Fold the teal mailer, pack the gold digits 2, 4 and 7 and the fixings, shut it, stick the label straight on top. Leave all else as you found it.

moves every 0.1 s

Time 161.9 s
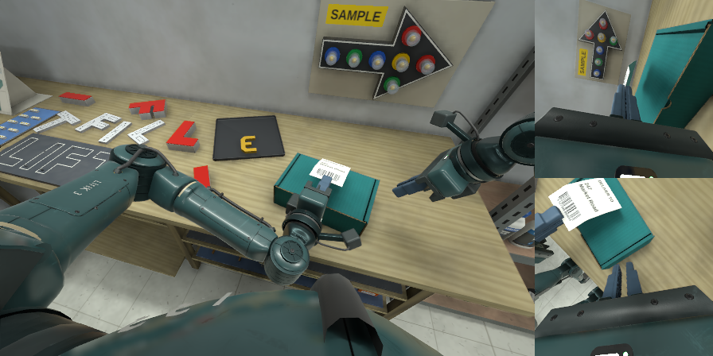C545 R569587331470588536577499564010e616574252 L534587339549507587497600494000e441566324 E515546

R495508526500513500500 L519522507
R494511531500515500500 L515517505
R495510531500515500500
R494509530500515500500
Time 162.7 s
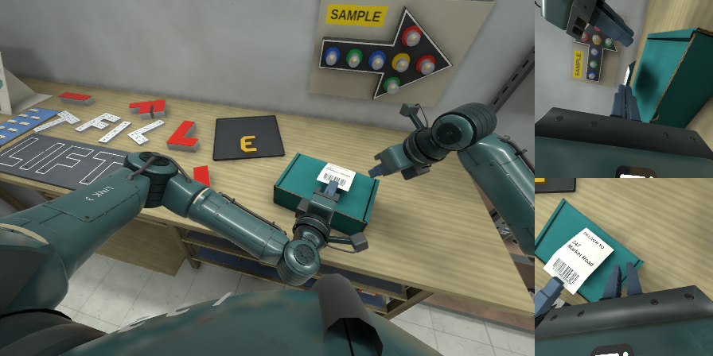C545 R566593351483588544593500536010e605576265 L539592340549507587497600494000e445569322 E515546

hold
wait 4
R500500499
hold
hold
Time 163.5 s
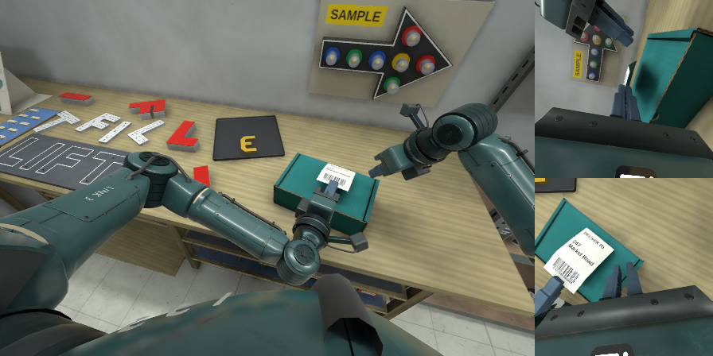C545 R566593350483588544593500536010e605576265 L539592340549507587497600494000e445569322 E515546

hold
R483504509 L500505500
R465507517 L501511500
R458509520 L501513500
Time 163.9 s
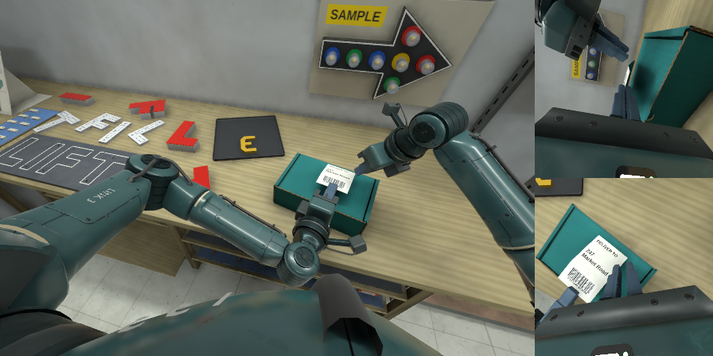C545 R556595355483588544593500536010e600577270 L539595340549507587497600494000e446570322 E515546

R462510518 L500512499500499500500
R474513512 L501512499
R487517506 L501511500
R496517502 L500508500
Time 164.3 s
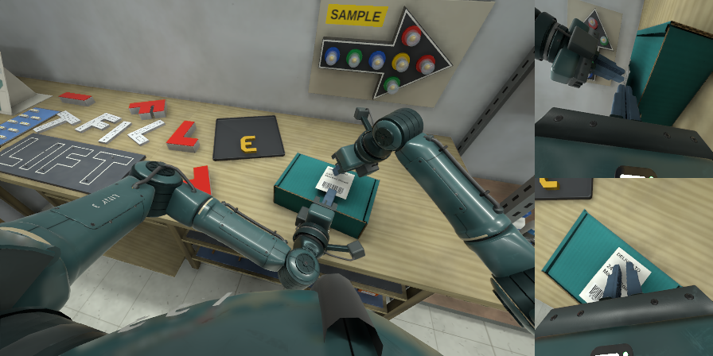C545 R547602360483588543593500536010e592579275 L539600340548507588497600494000e447573320 E515546

R499514500
R500507500
hold
hold
L500497500500500500512
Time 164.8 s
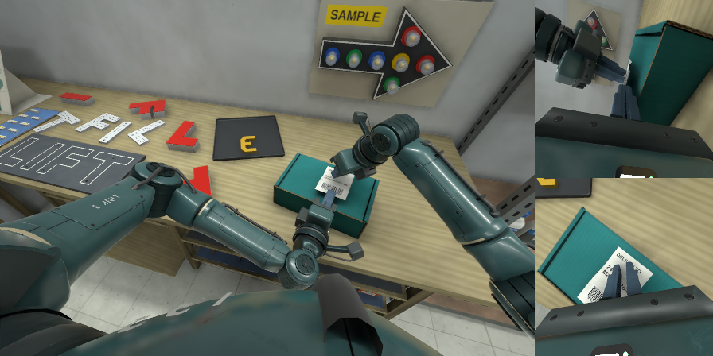C544 R547603360483588544593500536010e592580275 L539601340548507588497600494000e447574320 E515546

L500495500
hold
L499499498
L494499490
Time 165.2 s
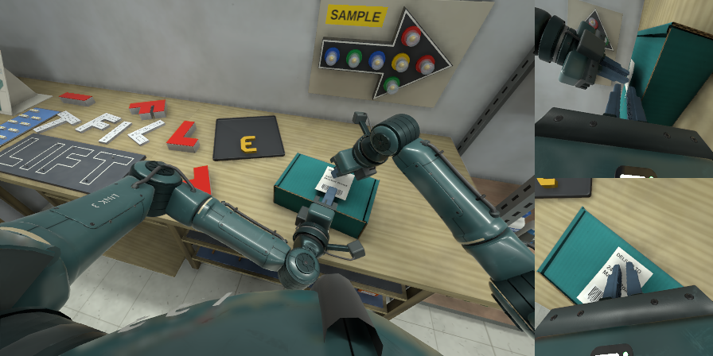C544 R547603360483588544593500536010e592580275 L539599340548507588497600494012e447573321 E515546

R500503500500500500530 L488498480e495501500
R500495500 L480493479500502500500
R500486497 L474488483500504500500
R491485482 L466488492500506500500
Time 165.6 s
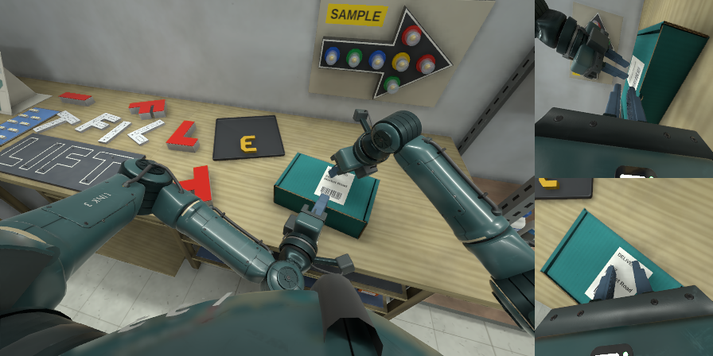C545 R546600359483588544593500536034e592579275 L531596332551507586496600494012e440572321 E515546

R482493466 L461489500500509500500
R484504470 L460490504500510500500
R491510483 L460491505500510500500e443467494
R496514493 L460491505500510500500
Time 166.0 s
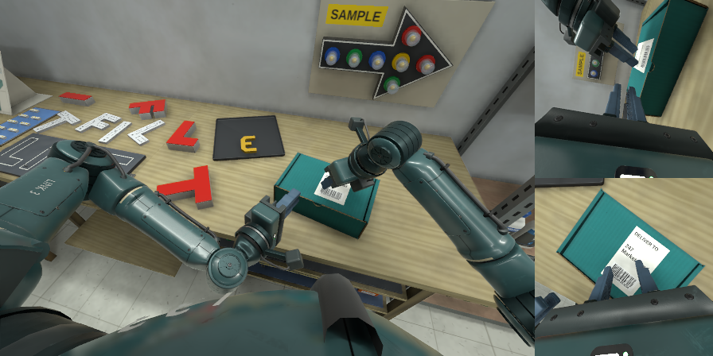C545 R541601348483588544593500536040e593583271 L514592333562507578495600494012e416560321 E515546

R499513498 L462491504500509499500
R500509500 L477494502500506499500
L492498501500502500500
hold
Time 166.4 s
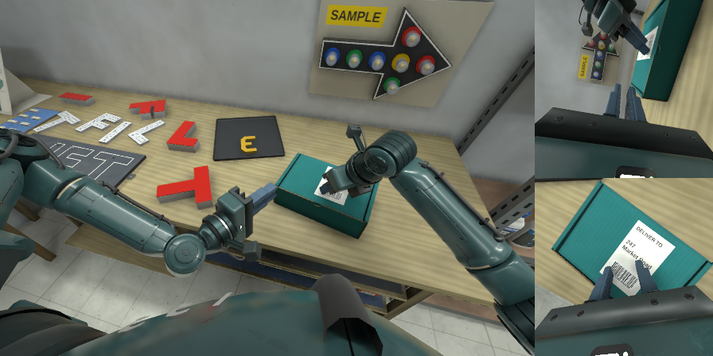C544 R540604348483588545593500536040e593584269 L503589334569507572495600495012e401552315 E515546

hold
hold
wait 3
L501501501
hold
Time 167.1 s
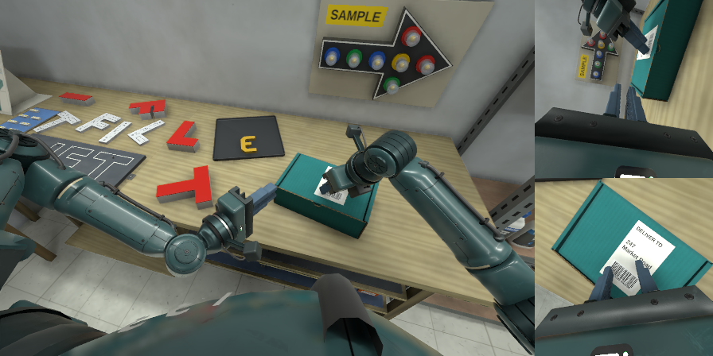C544 R540604348483588545593499536040e593584269 L503590334569507572495600495012e401552315 E515546

L500500501
hold
hold
R504486495499500500520 L500500501500500500540
R510470487 L500500501500500500540
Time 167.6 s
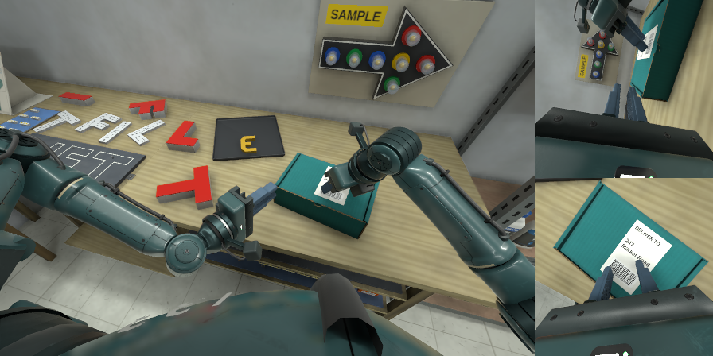C545 R541602347484588544593500536040e593583269 L503590334569507572495600495014e401552315 E515546

R519466476 L500500500500500500540
R526474465 L500500499500500500537
R529478461
R529479460
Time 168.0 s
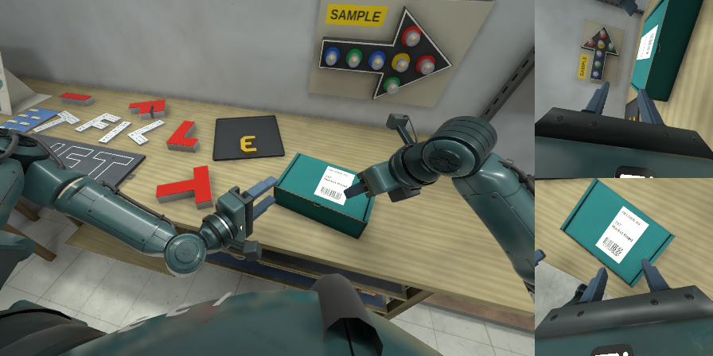C545 R552588331483588544593500536060e603581263 L503590334569507572495600495054e401552315 E515546

R529479460
R527481463e530484471
R517489477e522485480
R506496492
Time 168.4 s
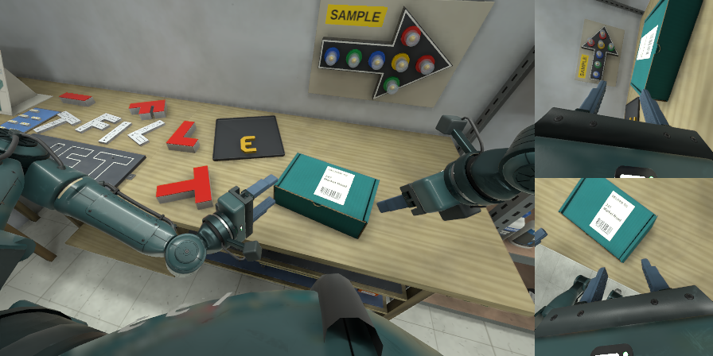C544 R561582319484588544593499536060e615575252 L503590334569507572495600495060e401552315 E515546

hold
hold
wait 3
L500500499
hold
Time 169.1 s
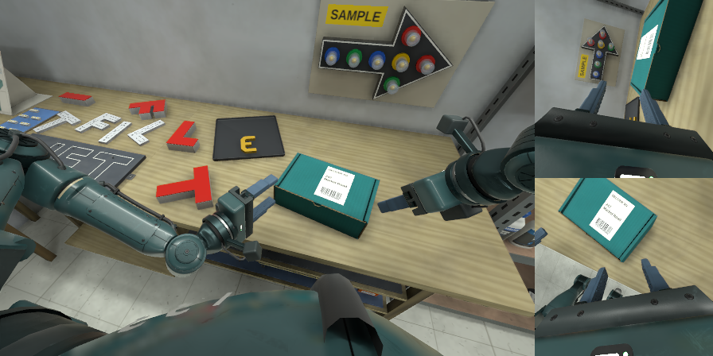C545 R561582319483588544593500536060e615575251 L503590334569507572495600495060e401552315 E515546

hold
hold
hold
hold
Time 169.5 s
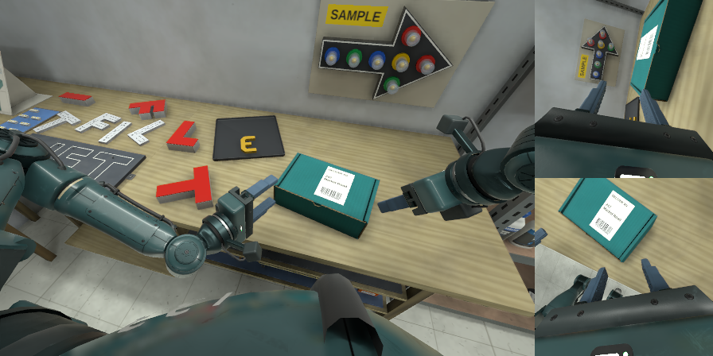C545 R561582319483588544593500536060e615575251 L503590334569507572495600495060e401552315 E515546

hold
hold
hold
hold
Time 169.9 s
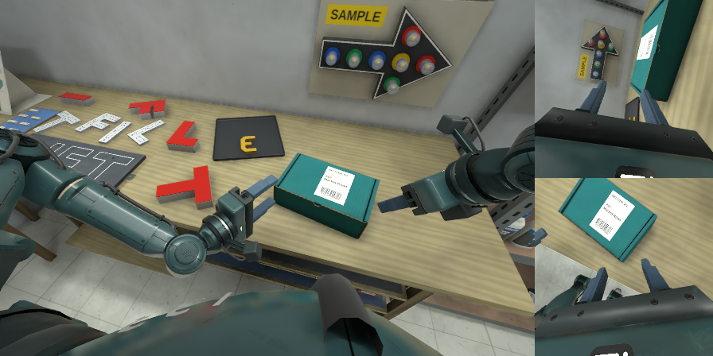C545 R561582319483588544593500536060e615575251 L503590334569507572495600495060e401552315 E515546

done
